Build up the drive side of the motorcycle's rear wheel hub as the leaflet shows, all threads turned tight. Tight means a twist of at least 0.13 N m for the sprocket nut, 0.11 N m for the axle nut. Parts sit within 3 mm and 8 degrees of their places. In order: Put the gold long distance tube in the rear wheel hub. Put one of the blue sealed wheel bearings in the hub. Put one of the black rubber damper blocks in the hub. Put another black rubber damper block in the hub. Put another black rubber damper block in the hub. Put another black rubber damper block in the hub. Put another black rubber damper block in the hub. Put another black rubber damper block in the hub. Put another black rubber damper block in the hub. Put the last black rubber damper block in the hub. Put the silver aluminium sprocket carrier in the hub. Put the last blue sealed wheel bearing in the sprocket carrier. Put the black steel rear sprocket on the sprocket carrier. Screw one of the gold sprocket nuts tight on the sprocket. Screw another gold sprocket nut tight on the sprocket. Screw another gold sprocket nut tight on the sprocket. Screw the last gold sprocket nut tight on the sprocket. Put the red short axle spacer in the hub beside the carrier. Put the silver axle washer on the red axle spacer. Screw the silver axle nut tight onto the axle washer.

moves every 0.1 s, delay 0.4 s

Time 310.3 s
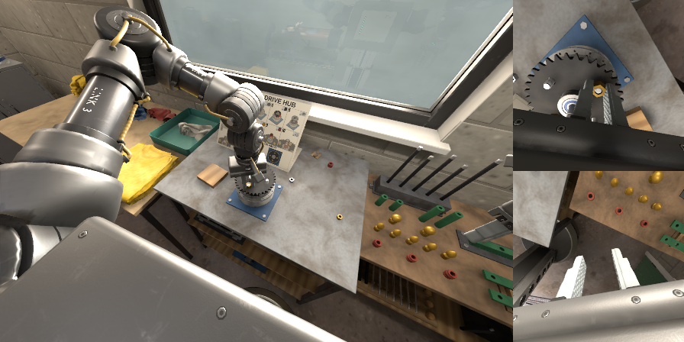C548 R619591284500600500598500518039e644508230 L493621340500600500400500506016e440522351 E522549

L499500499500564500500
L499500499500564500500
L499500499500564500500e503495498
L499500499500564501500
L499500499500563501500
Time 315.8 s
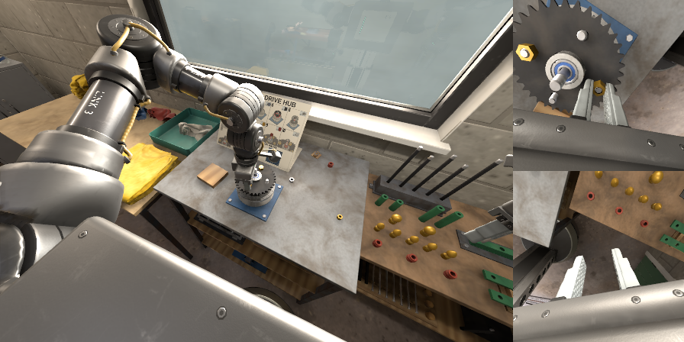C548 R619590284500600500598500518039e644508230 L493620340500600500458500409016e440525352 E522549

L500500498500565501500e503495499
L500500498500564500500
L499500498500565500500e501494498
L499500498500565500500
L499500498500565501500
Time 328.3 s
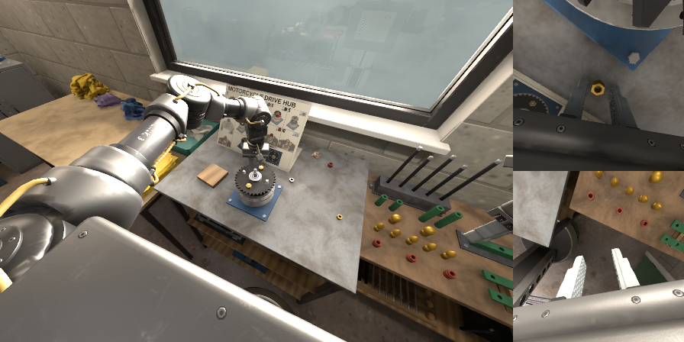C548 R619591284500600500598500518039e645508230 L500649388499600500400499506031e456552355 E522549

hold
hold
hold
hold
L499497500
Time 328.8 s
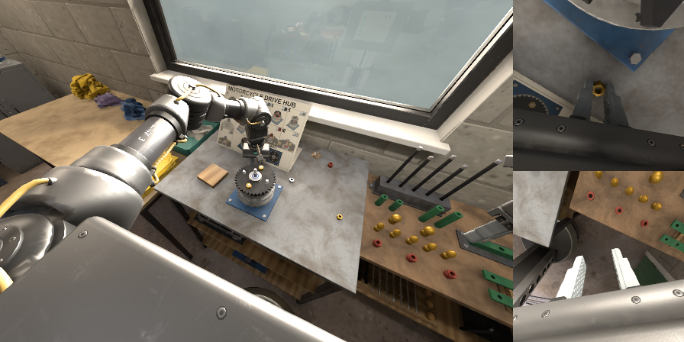C548 R619591284500600500598500518039e644508230 L500650388499600500400499506016e456553355 E522549

L499493500500499500500
L500485500500493499500
L500477499500485499500
L499467498500474500500
L499461497499465500500
L499457494499457500500e491471499
L497459490500453500500e491463497
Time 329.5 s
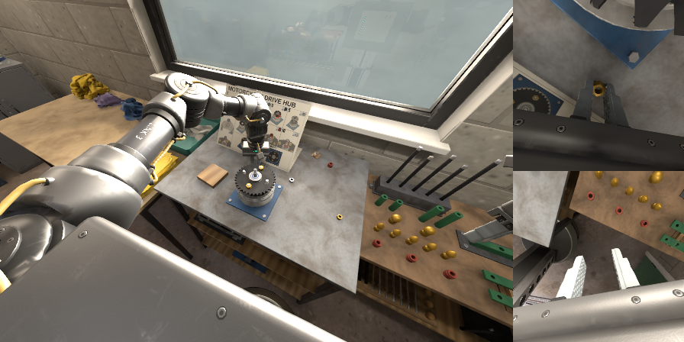C548 R619591284500600500598500518039e644508230 L500644388500600501400500497016e454550355 E522549

L494461485500451501500e487462496
L493465479499450500500e485468496
L491472473499450500500e481471495
L489479468499450500500e477477495
L487484463500450500500e476480495
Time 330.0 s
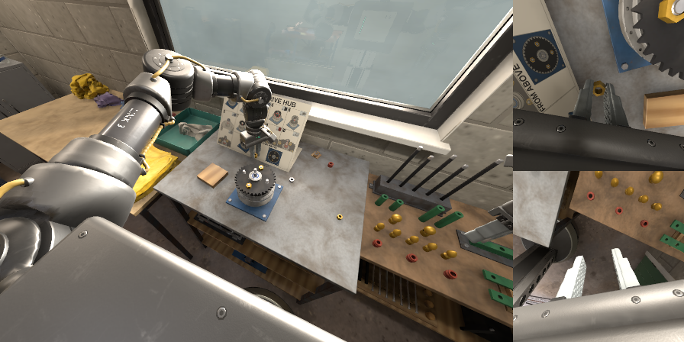C548 R619590284500600500598500518039e644508230 L498624384500600501426500432016e449535354 E522549

L486489460500451500500e476487496
L486493458499453500500e478490496
L487496460499458500500e482491496
L490499471499471500500e488493497
L494502482499483500500e494496498
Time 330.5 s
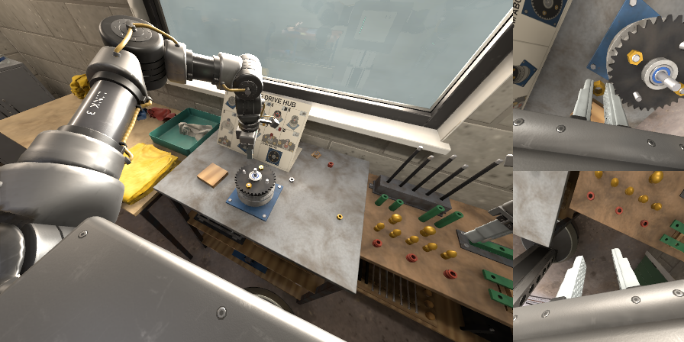C548 R619591285500600500598500518039e644508230 L492614367500600501509501400016e438524352 E522549

L498505492499493500500e499501500
L499506497e500504501
hold
L500502500
hold
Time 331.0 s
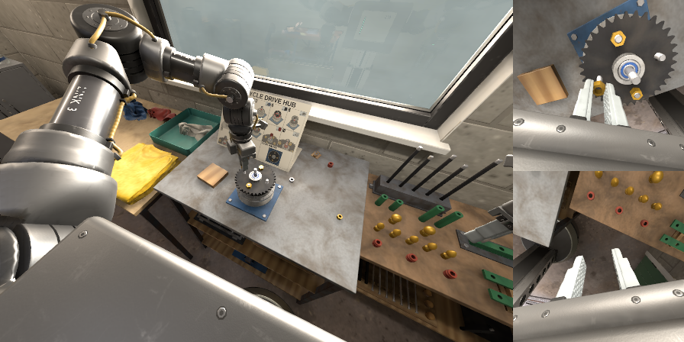C548 R619590284500600500598500518039e644508230 L489614356500600500544500410016e433521351 E522549

L500500500
hold
hold
L500502500
L499505500
L499506500
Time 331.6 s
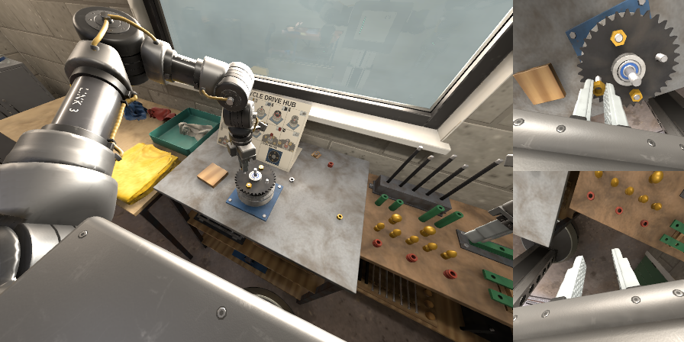C548 R619590284500600500598500518039e644508230 L489615356500600500544500410016e432522351 E522549

L499505500
L500504500
L500505499
L500506500
L500506500
hold
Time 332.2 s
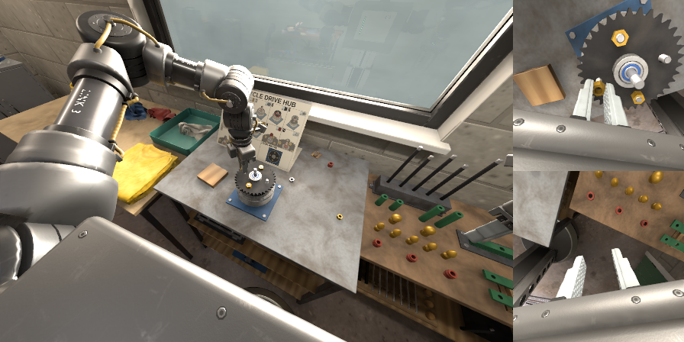C548 R619590284500600500598500518039e644508230 L488617356500600500544500410016e433524351 E522549

hold
L500501500500523500500
L500501500500547500500e502495499
L500501500500562500500
L500501500500563500500e503492498
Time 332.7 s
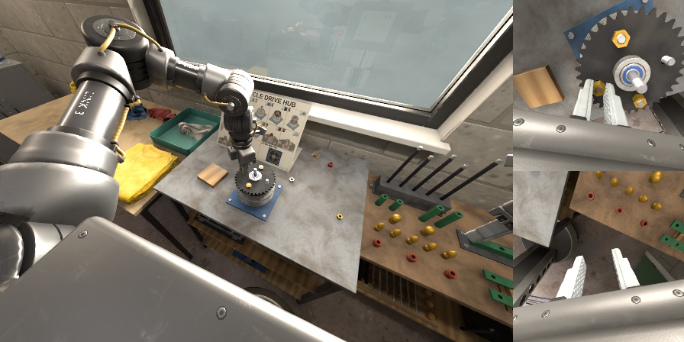C548 R619590285500600500598500518039e644508230 L488619356500600500544500410016e433525352 E522549

L500501500500563500500
L500501500500563500500
L500501500500562500500e503493498
L500501500500563500500
L500501500500563500500
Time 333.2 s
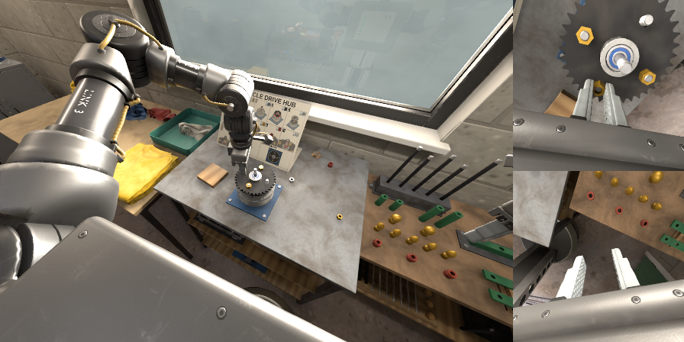C548 R619591285500600500598500518039e644508230 L489619356500600500465500406016e434522351 E522549

L500501500500563500500e503493498
L500501500500562500500
L499501500500563500500e500500500
L499501500500563500500
L499501500500562500500
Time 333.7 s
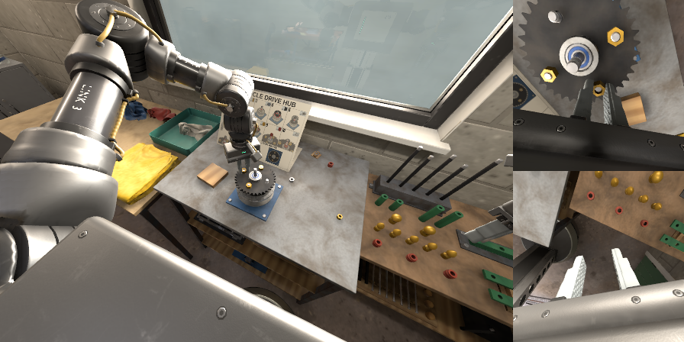C548 R619590285500600500598500518039e644508230 L488619356500600500401500486016e435519350 E522549

L500501500500562500500
L500501500500563501500e501503501
L500501500500563500500
L500501500500564500500
L500501500500562500500
